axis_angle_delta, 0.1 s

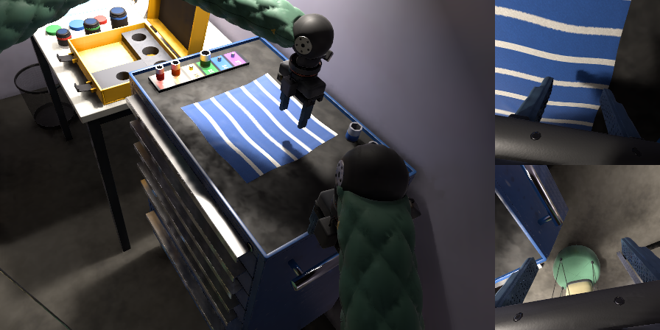R 719 -174 1098, 0 0 -100, 0 -100 0, 110. L 841 217 1048, 0 0 -100, 22 -97 0, 62. Base. Camera 425 -411 1688, 30 59 -75, 93 -35 9

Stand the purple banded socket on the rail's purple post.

right position: 0.0 -0.1 0.0
left position: 3.3 -4.8 -0.2; rotation: -0.25 -0.97 -0.03 0.3
base: 0.0 0.0 0.0
